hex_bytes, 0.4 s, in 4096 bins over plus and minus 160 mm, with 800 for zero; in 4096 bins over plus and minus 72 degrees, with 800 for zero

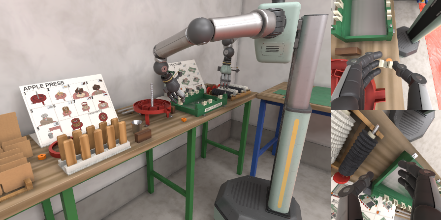R 415 378 1562, -11 99 -4, 0 -4 -100, 57, tips 0 -38 145, 23 36 147, 0 36 147, -23 36 147. L 78 364 1181, 44 83 35, 61 1 -79, 27, tips 0 23 145, 23 -17 146, 0 -22 147, -23 -18 146. Base. Camera 499, 0 34 94, 100 1 0

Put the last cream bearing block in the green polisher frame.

A5940780A8408319CE8B3800800800800800800800800800800800800A4779C9876A57DBA20E76800800800800800800800800800800800800800800800
